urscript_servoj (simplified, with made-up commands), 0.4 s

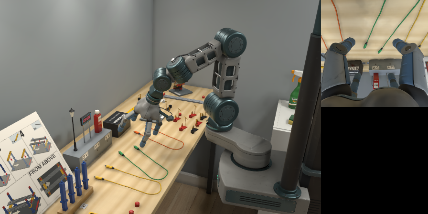R joints 33 -63 -10 135 19 35 -17, 522 -8 125, 39 -8 -92, 77 57 28, 138, tips 0 -80 160, 77 0 160, 0 77 160, -77 0 160. Torso joints 522. Base. Camera 145 1154 780, 22 -89 -41, -97 -25 2
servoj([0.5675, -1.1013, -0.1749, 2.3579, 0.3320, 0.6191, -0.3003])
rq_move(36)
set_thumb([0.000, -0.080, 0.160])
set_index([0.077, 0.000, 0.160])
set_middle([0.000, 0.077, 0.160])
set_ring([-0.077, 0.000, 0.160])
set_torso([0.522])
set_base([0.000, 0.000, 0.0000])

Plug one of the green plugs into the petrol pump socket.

servoj([0.4977, -0.9513, 0.0794, 2.1902, 0.2520, 0.6748, -0.1246])
rq_move(73)
set_thumb([0.000, -0.065, 0.157])
set_index([0.064, 0.000, 0.158])
set_middle([0.000, 0.064, 0.158])
set_ring([-0.064, 0.000, 0.158])
